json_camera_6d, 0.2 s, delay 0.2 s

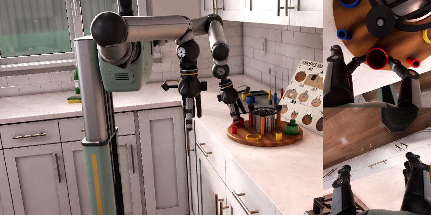R 101 41 1310, 6 96 26, 15 -26 95, 126, tips 0 -75 145, 23 74 147, 0 74 147, -23 74 147. L 342 51 1734, 35 92 18, -29 29 -91, 44, tips 0 32 145, 23 -88 141, 0 -30 146, -23 -88 141. Base. Camera 573, -7 -96 -26
{"right": {"position": [0.101, 0.041, 1.310], "rotation": [-0.986, 0.022, 0.165, 0.153, -0.263, 0.953], "gripper": 0.126, "thumb": [0.000, -0.075, 0.145], "index": [0.023, 0.074, 0.147], "middle": [0.000, 0.074, 0.147], "ring": [-0.023, 0.074, 0.147]}, "left": {"position": [0.342, 0.051, 1.734], "rotation": [0.890, -0.269, -0.368, -0.291, 0.287, -0.913], "gripper": 0.044, "thumb": [0.000, 0.032, 0.145], "index": [0.023, -0.088, 0.141], "middle": [0.000, -0.030, 0.146], "ring": [-0.023, -0.088, 0.141]}, "base": [0.000, 0.000, 0.000]}

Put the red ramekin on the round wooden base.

{"right": {"position": [0.101, 0.041, 1.310], "rotation": [-0.986, 0.022, 0.165, 0.153, -0.262, 0.953], "gripper": 0.126, "thumb": [0.000, -0.075, 0.145], "index": [0.023, 0.074, 0.147], "middle": [0.000, 0.074, 0.147], "ring": [-0.023, 0.074, 0.147]}, "left": {"position": [0.340, 0.055, 1.736], "rotation": [0.892, -0.265, -0.367, -0.290, 0.289, -0.912], "gripper": 0.029, "thumb": [0.000, 0.028, 0.144], "index": [0.023, -0.089, 0.141], "middle": [0.000, -0.023, 0.145], "ring": [-0.023, -0.089, 0.140]}, "base": [0.000, 0.000, 0.000]}
